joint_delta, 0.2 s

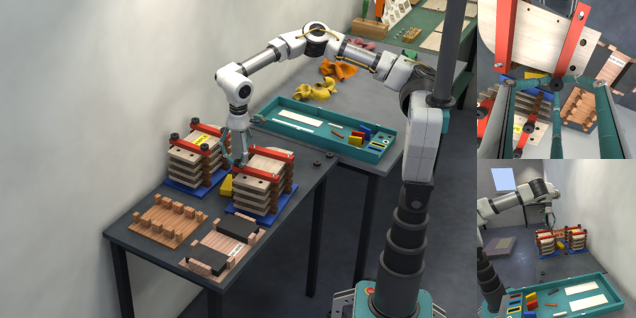R joints 109 14 -115 68 -67 78 164, 610 18 194, 0 0 -100, 44 90 0, 26, tips 0 -19 198, 17 9 199, -16 10 198. Torso joints 360. Base. Camera 227 1748 1437, 18 -80 -57, -98 -22 0

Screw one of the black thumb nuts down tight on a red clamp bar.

R501499499499502500522485t500514496i480490493m517488493 B500500500
